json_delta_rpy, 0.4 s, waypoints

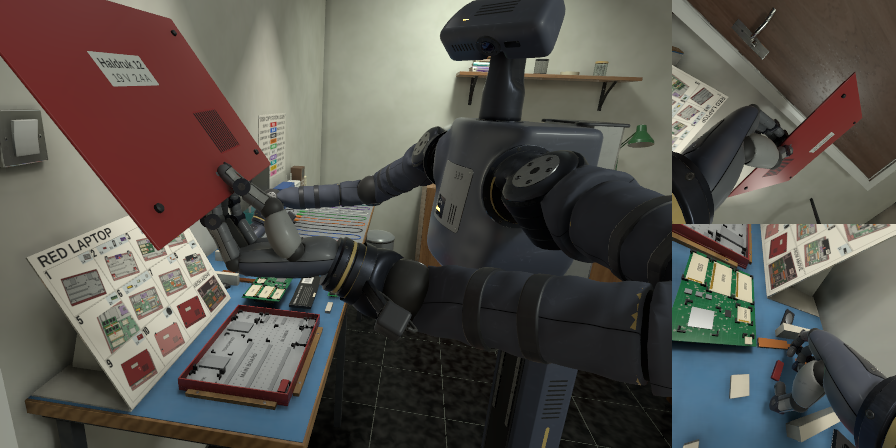R 538 -453 18, 1 0 -100, 71 71 0, 28, tips 16 17 107, 16 76 108, 6 43 75, -10 40 66, -21 39 60. L 482 321 443, 49 -14 86, -86 3 50, 0, tips 15 -41 124, 20 -53 124, 4 -51 125, -12 -49 118, -28 -53 108. Base. Camera 416 723 522, -11 -95 -29, -99 10 4

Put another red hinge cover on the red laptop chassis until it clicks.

{"right": {"position": {"x": 3.3, "y": 0.0, "z": -15.7}, "rotation": {"roll": 0.5, "pitch": 0.3, "yaw": -0.5}, "thumb": {"thumb_x": -0.1, "thumb_y": 0.0, "thumb_z": -0.1}, "index": {"index_x": -0.6, "index_y": 0.0, "index_z": 0.0}, "middle": {"middle_x": 0.0, "middle_y": 0.0, "middle_z": 0.1}, "ring": {"ring_x": 0.0, "ring_y": 0.0, "ring_z": 0.1}, "little": {"little_x": 0.2, "little_y": 0.0, "little_z": 0.1}}, "left": {"position": {"x": 0.0, "y": 0.0, "z": 0.4}, "rotation": {"roll": 0.0, "pitch": -0.1, "yaw": 0.0}, "thumb": {"thumb_x": 0.2, "thumb_y": -38.8, "thumb_z": -23.9}, "index": {"index_x": 0.0, "index_y": 20.9, "index_z": -10.9}, "middle": {"middle_x": 0.7, "middle_y": 13.1, "middle_z": -7.9}, "ring": {"ring_x": 0.4, "ring_y": 1.5, "ring_z": -1.3}}}
